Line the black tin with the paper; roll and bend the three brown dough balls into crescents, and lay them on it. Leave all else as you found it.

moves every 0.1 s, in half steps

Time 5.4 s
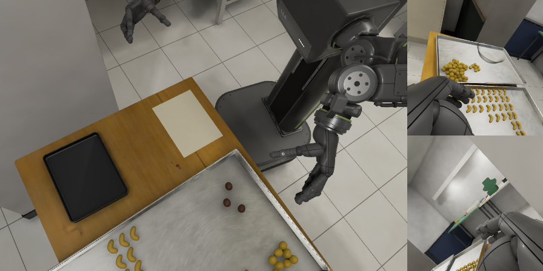C565 R479643386548503412412496452081t513490603i518589604m503590605r489590602l476588586e514678493 L552631291421551466446466577081t513510603i518411604m503410605r489410602l476412586e646588325

R501498502 L501498502
R501494502 L501494502
R501482502e499484498 L501482502e499482498
R501464502e500466500 L503464503e499466498
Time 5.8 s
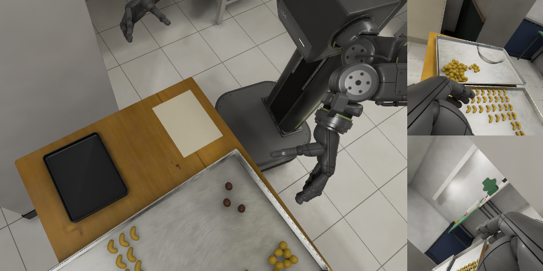C565 R479641386548503412412496452081t513490603i518589604m503590605r489590602l476588586e513678492 L552629291421551466446466577081t513510603i518411604m503410605r489410602l476412586e646587325

R503446503e499450498 L503446503e500450500
R504438502e496444498 L503438503e498446501
R503438503e497444497 L501438502e498446501
R501444502e499446498 L501442502e498446501
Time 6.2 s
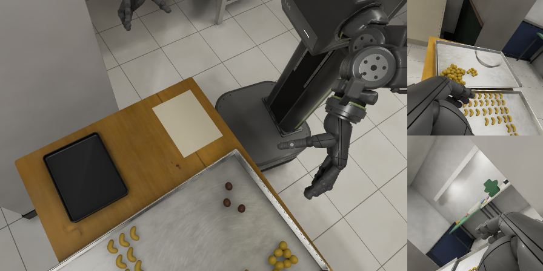C565 R479631386548503412412496452081t513490603i518589604m503590605r489590602l476588586e513668492 L552619291421551466446466577081t513510603i518411604m503410605r489410602l476412586e647578325

R501448502e499448498 L501446502e497448500
R501448502e499450498 L501448502e499450498
R501450502e500452497 L501450502e499452498
R501456502e502456499 L503458500e497452497
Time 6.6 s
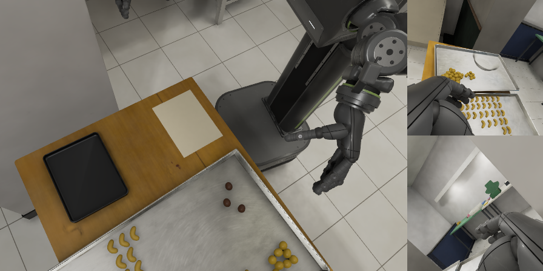C565 R479622386548503412412496452081t513490603i518589604m503590605r489590602l476588586e513659492 L552610291421551466446466577081t513510603i518411604m503410605r489410602l476412586e647569325

R501470502e506466500 L503470500e496460495
L501486502
hold
hold
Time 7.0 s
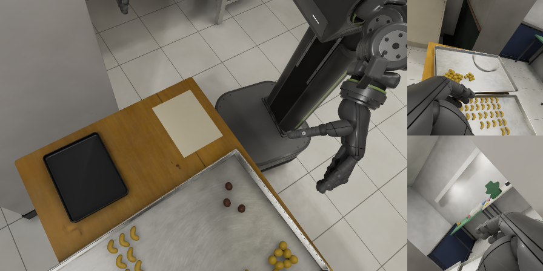C565 R479620386548503412412496452081t513490603i518589604m503590605r489590602l476588586e514655492 L552608291421551466446466577081t513510603i518411604m503410605r489410602l476412586e646564325

hold
R504498502
hold
Rt504502501i500502499
R501498502t528520501i501511495m500507499r500503499
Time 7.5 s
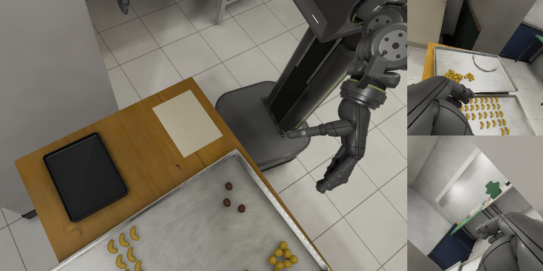C565 R479620386548503412412496452081t513490603i518589604m503590605r489590602l476588586e514655493 L552608291421551466446466577081t513510603i518411604m503410605r489410602l476412586e646564325

Rt548546491i503519490m500518495r499510496l498503498
Rt545568474i504528480m500527490r497520490l495506496
Rt515575461m500526487r497523486l492511491 L503498503
Rt489558466m500519488r497518488l492513488
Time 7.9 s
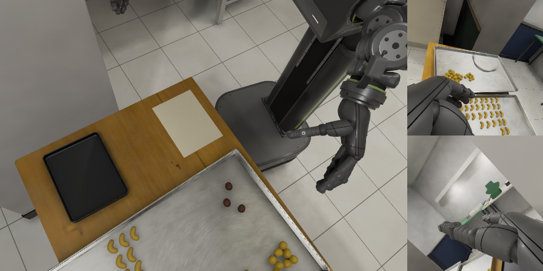C565 R479620386548503412412496452048t567554582i521613590m503616596r487609593l472593582e513655493 L552608291421551466446466577081t513510603i518411604m503410605r489410602l476412586e646564325

Ri501506494m500510492r498512489l495508492
Rt490511494m501507494r499507493l497504495
Rt493504499i501503496m501504496l499502498
R503498503499500498500i501502497l499502497
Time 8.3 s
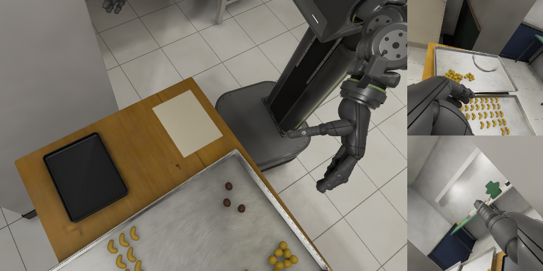C565 R479620386548503412412496452026t550586563i522619584m504629586r485621582l467601574e513655493 L552608291421551466446466577081t513510603i518411604m503410605r489410602l476412586e646564325

R507494502496498493500i500502497m500502498
R513488502490494480500m500501498e500496506
R520482501484490464500m500502497e499494508
R525476504478486445500e501492513
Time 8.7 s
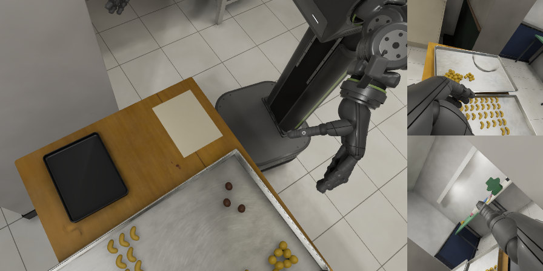C565 R481618386550493414414503449023t547587563i522618584m504627588r485622582l466603572e514654493 L552608291421551466446466577081t513510603i518411604m503410605r489410602l476412586e646564325

R528470507474482425500e502492517
R525468510469478404500m500502497e501488523
R516472512466476386500e503488524
R502482517469476368500e504486529
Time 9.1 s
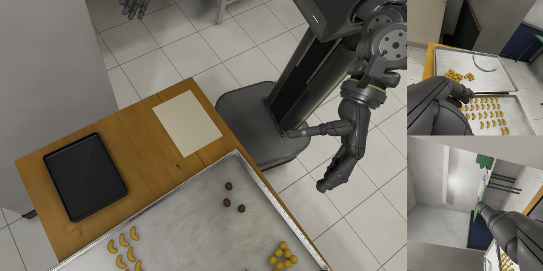C565 R485611388545452425432535436023t547587563i522618584m504627589r485622582l466603572e514652497 L552608291421551466446466577081t513510603i518411604m503410605r489410602l476412586e646564325

R486500520470478351500e505486530
R470524521473480335500e506484534
R459554520475484323500e508482536
R456588520478488314500
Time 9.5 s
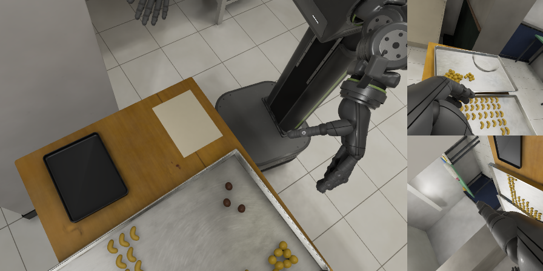C565 R478613391487422439493562422023t547587563i522618584m504627589r485622582l466603572e515650503 L552608291421551466446466577081t513510603i518411604m503410605r489410602l476412586e646564325

R463624522483496308500
R481654527489504305500e510476539
R503676534496512304500e512476538
R533690543503520309500e513478536
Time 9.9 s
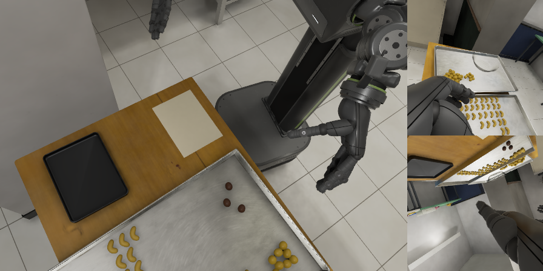C565 R471640396419478446549525417023t547587563i522618584m504627589r485622582l466603572e517646510 L552608291421551466446466577081t513510603i518411604m503410605r489410602l476412586e646564325

R562686552508526318500e513476533
R588672558515532330500e512476532
R605650562520534344500e509476529
R614624563523536360500e508478525
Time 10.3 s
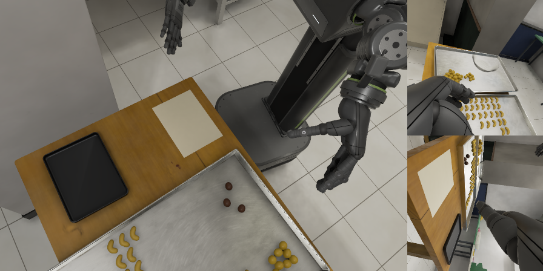C565 R484674406435566462535481408023t547587563i522618584m504627589r485622582l466603572e520643516 L552608291421551466446466577081t513510603i518411604m503410605r489410602l476412586e646564325

R614596560524534378500e508482522
R603570554524530400500e507486517
R586546544519522422500e506488513
R563528532515516444500
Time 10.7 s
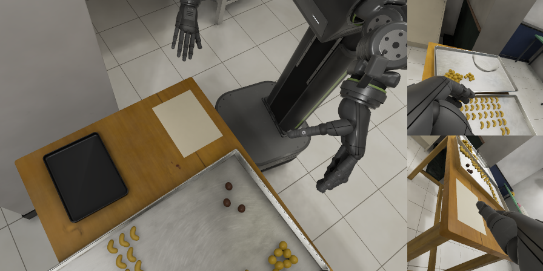C565 R504690416485597481503482402023t547587563i522618584m504627589r485622582l466603572e522640519 L552607291421551466446466577081t513510603i518411604m503410605r489410602l476412586e646564325

R538514520509510465500
R519506510
hold
hold
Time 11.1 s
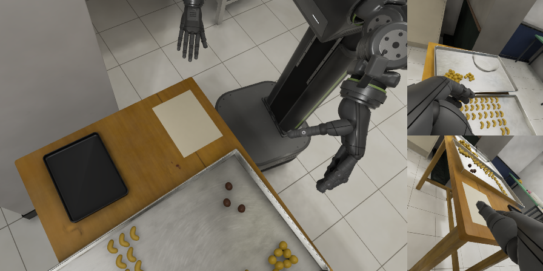C565 R510692419500599486496486401023t547587563i522618584m504627589r485622582l466603572e522640520 L552607291421551466446466577081t513510603i518411604m503410605r489410602l476412586e646564325

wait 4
R503496500
hold
hold
hold
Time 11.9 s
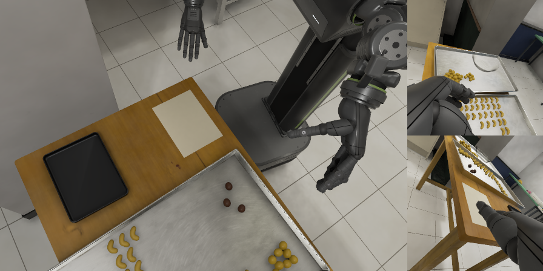C565 R510692419499599486496486401023t547587563i522618584m504627589r485622582l466603572e522639520 L552607291421551466446466577081t513510603i518411604m503410605r489410602l476412586e646564325

B501501500
B509504500
R500500500 B523510500
B537516500
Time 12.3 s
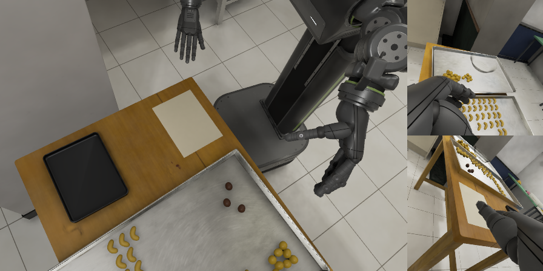C565 R506691415499599485496485401023t547587563i522618584m504627589r485622582l466603572e519640517 L548606287420550466446466577081t513510603i518411604m503410605r489410602l476412586e643564321

B544520500
B546521500
B541519500
B531514500
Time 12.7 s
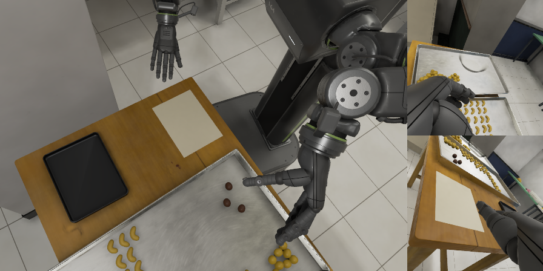C565 R490692398500599486496486401023t547587563i522618584m504627589r485622582l466603572e504640501 L531608269421551466445466577081t513510603i518411604m503410605r489410602l476412586e628564306

B516507500
hold
hold
R503498503500500500500
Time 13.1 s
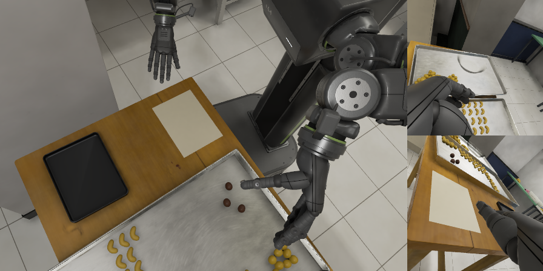C565 R489691398499599485496485401023t547587563i522618584m504627589r485622582l466603572e501639499 L532607270421550466446466577081t513510603i518411604m503410605r489410602l476412586e626564303

hold
R496502495
hold
hold
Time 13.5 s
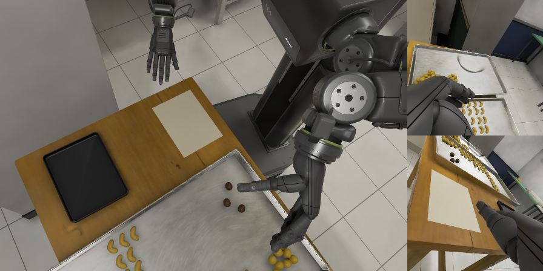C565 R489692397500599486496486401023t547587563i522618584m504627589r485622582l466603572e501640498 L530608269421551466445466577081t513510603i518411604m503410605r489410602l476412586e625564303

hold
hold
hold
hold
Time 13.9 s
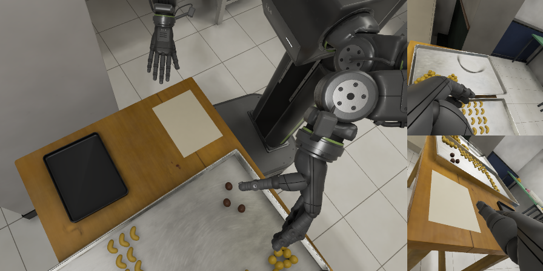C565 R489692397500599486496486401023t547587563i522618584m504627589r485622582l466603572e501640498 L531607269421551466446466577081t513510603i518411604m503410605r489410602l476412586e625564303

E493507
E479523
E468535
E470532
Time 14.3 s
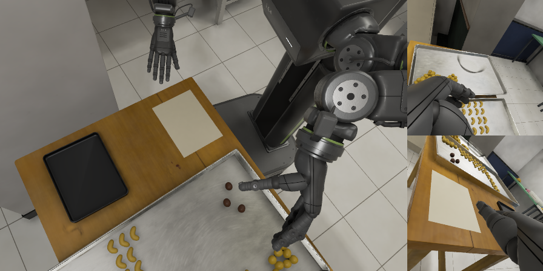C565 R489692397500599486496486401023t547587563i522618584m504627589r485622582l466603572e501640498 L531607269421551466446466577081t513510603i518411604m503410605r489410602l476412586e625564303

hold
hold
hold
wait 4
Lm500502500
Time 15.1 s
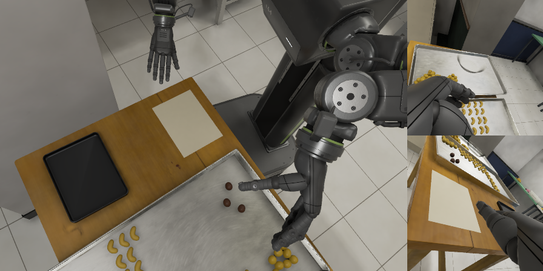C565 R489692397500599486496486401023t547587563i522618584m504627589r485622582l466603572e501640498 L531607269421551466446466577081t513510603i518411604m503410605r489410602l476412586e625564303

Li498500500m500517498r500511501l500503502
Li496500500m500540486r500539494l501520506
Li496500500m501548466r501552474l505547495
Li497500500m502534461r502541458l506552471
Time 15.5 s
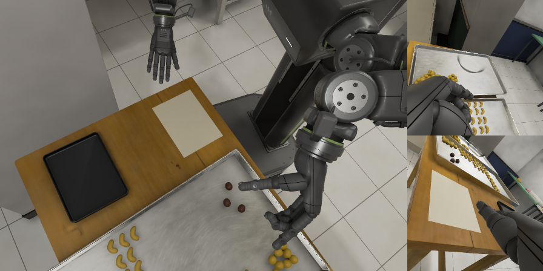C565 R489692397500599486496486401023t547587563i522618584m504627589r485622582l466603572e501640498 L531607269421551466446466577064t513510603i514411604m504457583r490457588l480447589e625564303

Lm502514471r502519461l504533461
Lr500504478
Lr501501492l500499487
Lm500500499r500500498
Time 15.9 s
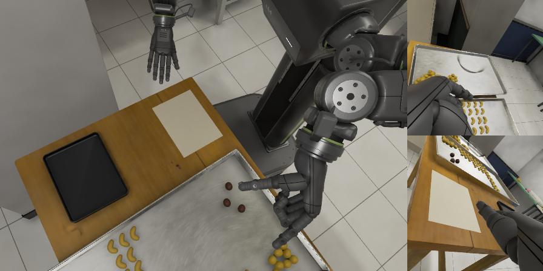C565 R489692397500599486496486401023t547587563i522618584m504627589r485622582l466603572e501640498 L531607269421551466446466577061t513511603i513411604m506463563r491466557l482468552e625564303

L500504503502500501500r500500498l500499498
L492522506512502505500r500500499l500500498
L480552517528504514500e492524472
L467588529550506522500e488542455
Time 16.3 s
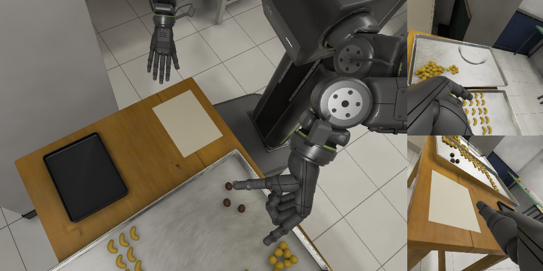C565 R489692397500599486496486401023t547587563i522618584m504627589r485622582l466603572e501640498 L528613271418550472449456574061t513511603i513411604m505463562r492466556l482467550e625566300

L452622549573506532500e483562440
L444646573595504540500e481586428
L440660602618496544500e479612421
L442662630638486546500e479638421
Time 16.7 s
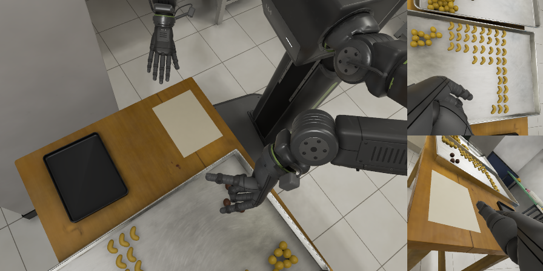C565 R489692397500599486496486401023t547587563i522618584m504627589r485622582l466603572e501639498 L518638285407537499465412533061t513511603i513411604m505463562r492466556l482467550e621579289

L448650654656476546500e481662430
L455630668671464541500e484678446
L463604670685452534500
L471580661694444524500
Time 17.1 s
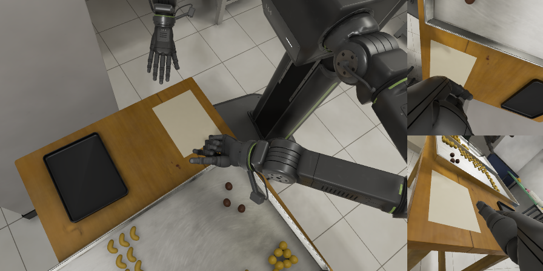C565 R489692397500599486496486401023t547587563i522618584m504627589r485622582l466603572e501639498 L509660313401510500492425434061t513511603i513411604m505463562r492466556l482467550e618609278

L481560643697436515500
L490548618695434505500e507706546
L498544597688432497500e515696571
L507542578680434495500e519676591
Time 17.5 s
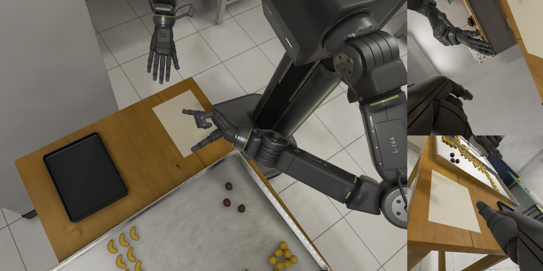C565 R489692397500599486496486401023t547587563i522618584m504627589r485622582l466603572e501640498 L507669332406523476531531410061t513511603i513411604m505463562r492466556l482467550e619644284

L514546560664436492500e521650601
L520550550645440489500e521622603
L524550542624446489500e520596599
L525546535601454487500e517572590
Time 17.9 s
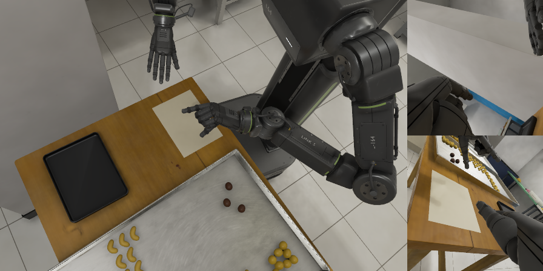C565 R489692397500599486496486401023t547587563i522618584m504627589r485622582l466603572e501640498 L511679341418552477556580479061t513511603i513411604m505463562r492466556l482467550e622667302

L523538528577464490500e513552573
L518528521553474494500e509534553
L512516513530484497500
hold
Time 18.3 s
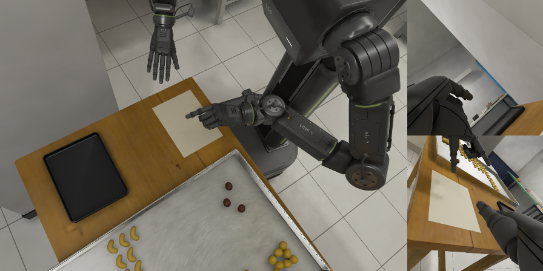C565 R489692397500599486496486401023t547587563i522618584m504627589r485622582l466603572e501639498 L514684344423561482560579514061t513511603i513411604m505463562r492466556l482467550e624674312

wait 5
L503498500
hold
hold
R509508487497498500500 L515502516501500498500t500495501i500504501
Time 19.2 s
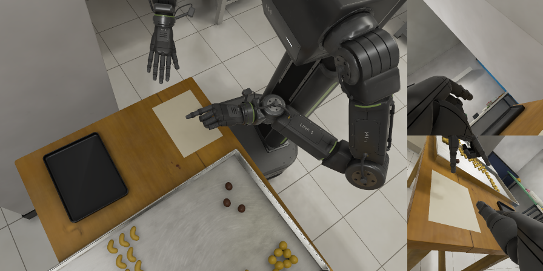C565 R489692397500599486496486401023t547587563i522618584m504627589r485622582l466603572e501639498 L514684345423561482560579514061t513510603i513411604m505463562r492466556l482467550e625675313

R515518471494494500500 L531508535501502496500t500490501i500510501
R528532447490488499500 L557518563502502494500t500488501i500512501
R538544427487482499500 L575524584501500493500i500508501
R544554413484480500500 L583532594501500493500t500488501i500511501m500500499r500500499e551500557
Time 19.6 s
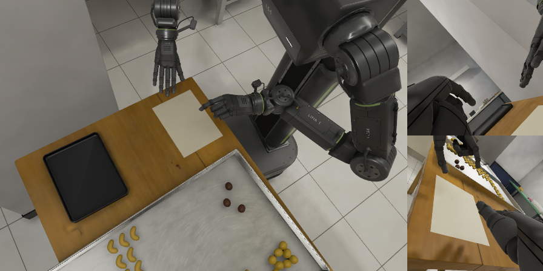C565 R493698387502598480504480402023t547587563i522618584m504627589r485622582l466603572e499645492 L524687356426565483563576514042t513498605i513423606m505463562r492466556l482467550e630675319

R543556411484480500500 L577540588501500493500t500498500i500502500m499500500r500499500e543498551
R537552418487484499500 L557554566502502494500t500497500i500502500m499500500r500499500e526500534
R529546427492490501500 L537564540t500490499i500508499m500500499r500500499
R519536448494494500500 L518560519t501474496i501524497m501500497r500500497l501499498
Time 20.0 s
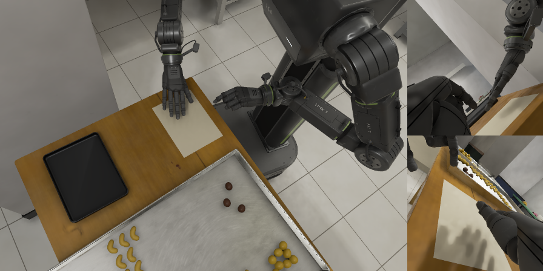C565 R499707373504596474513473404023t547587563i522618584m504627589r485622582l466603572e497656480 L533697367427567484565574515029t513489605i513432606m505463562r492466555l482467550e636675326

R512524465 L508548507t500499500i500501500m501500500r500501500l501500500
R506512481 L503528503t500510500i500491500r500500501
hold
Ll500500501
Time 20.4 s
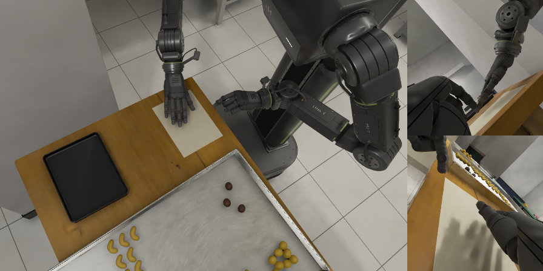C565 R500710369504596473514472405023t547587563i522618584m504627589r485622582l466603572e497659475 L534702367427567484565574515034t513493604i513429605m506463562r492466555l482467550e635676326

hold
hold
R502500501
R502504501
R502508501
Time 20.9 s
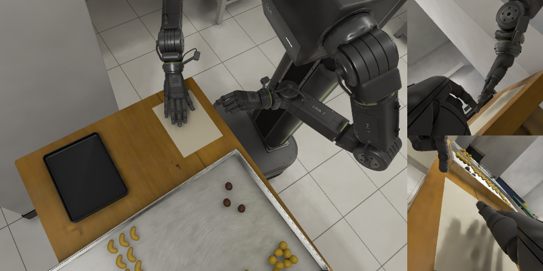C565 R500710369504596473513472405023t547587563i522618584m504627589r485622582l466603572e497659475 L534702367428567484565574515036t513494604i513428605m506463562r492466555l482467550e635676326

R502512501
R502512501
R502514501
R502514501
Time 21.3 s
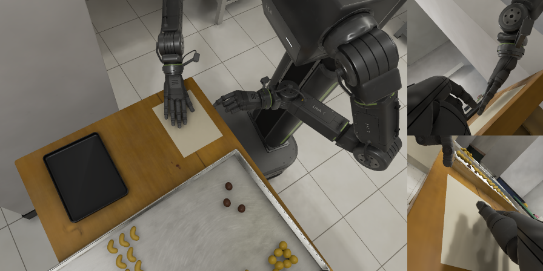C565 R500713369504596473513472405023t547587563i522618584m504627589r485622582l466603572e497660475 L534702367428567484565574515036t513494604i513428605m506463562r492466555l482467550e635676326

R502514501
R503512500
R503514500
R502498501i501503497
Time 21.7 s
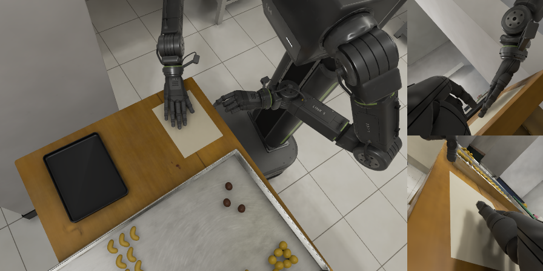C565 R500714369504596472513471405025t547587563i522620583m504629586r485622582l466603572e498660475 L534702367428567484565574515036t513494604i513428605m506463562r492466555l482467550e635676326

R502496501i501503496m500501498
hold
Ri500501499m499500498
Ri500499501m499500498
Rm499500498
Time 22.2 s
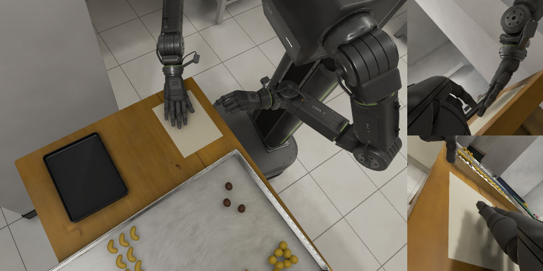C565 R500714369504596472513472405025t547587563i522622580m504628587r485622582l466603572e498660475 L534702367428567484565574515036t513494604i513428605m506463562r492466555l482467550e635676326

Rm500500497
Rm500501496
Rm500503494 L500500500
R506502502m500501499 L497502500
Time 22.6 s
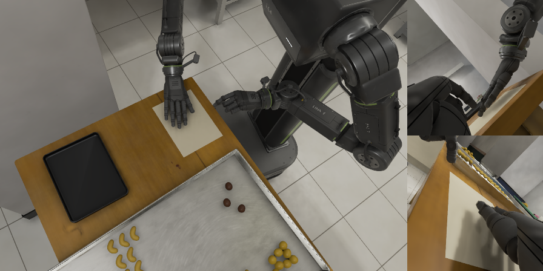C565 R500714369504596473513472405025t547587563i522621581m503629584r485622582l466603572e498660475 L534702367428567484565574515036t513494604i513428605m506463562r492466555l482467550e635676326

R510502506m500499503 L496504502500498500500
R522502514m500498504 L496504502
R533500520m500499502
R539500526
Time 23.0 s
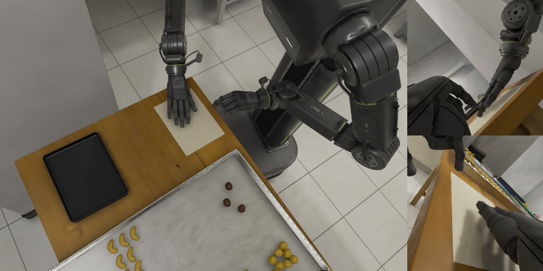C565 R503714371504596473513472405025t547587563i522621581m503629585r485622582l466603572e499661477 L533703367428567483565574515036t513494604i513428605m506463562r492466555l482467550e635677327

R543500527
R543500527
R543500527 L500500500
R538500523
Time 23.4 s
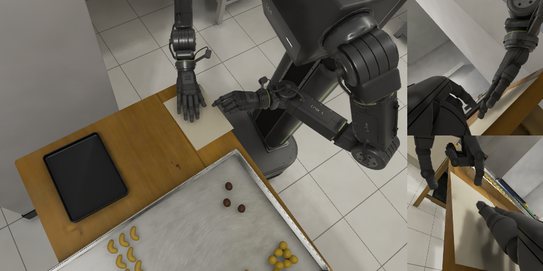C565 R511714376504596472513472405025t547587563i522621581m503629585r485622582l466603572e504662482 L533703367428567483565574515036t513494604i513428605m506463562r492466555l482467550e635677327

R530500518m501499502
R519500511
hold
Rm501499501
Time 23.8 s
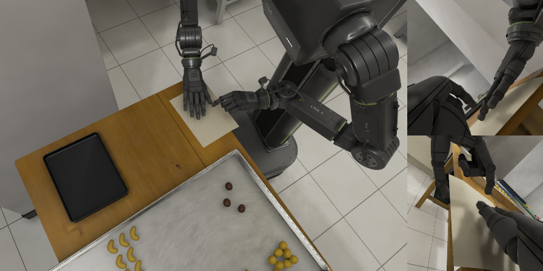C565 R515714378504596472513472405026t547587563i522621581m504630585r485622582l466603572e506663484 L533703367428567483565574515036t513494604i513428605m506463562r492466555l482467550e635677327

Rm501500500
hold
R500500500m500500499
hold
Lt504490500i504509500
Rm499500498 Lt504477501i506510502
Rm499500498 Li505516499
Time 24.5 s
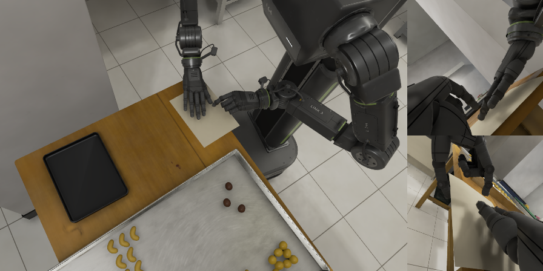C565 R514714378504596472513472405025t547587563i522621581m504629586r485622582l466603572e506663484 L533703367428567483565574515025t515486605i517434606m506463562r492466555l482467550e635677327

Rm499500498 Lt502484500i502516497
Rm499501497 Lt500492499i499516496
Rm499502495 Li499514495
Rm499503494 Lt500499500i499512496
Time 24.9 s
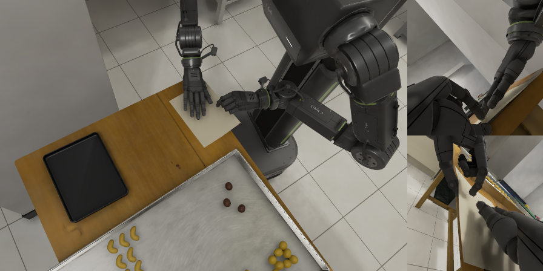C565 R514714378504596472514472405025t547587563i522621581m504629585r485622582l466603572e506663484 L533703367428567483565574515000t517470605i518453602m506463562r492466555l482467550e635677327

Rm499503493 Li499512495
Rm500503495
Rm501500500
Rm501497504
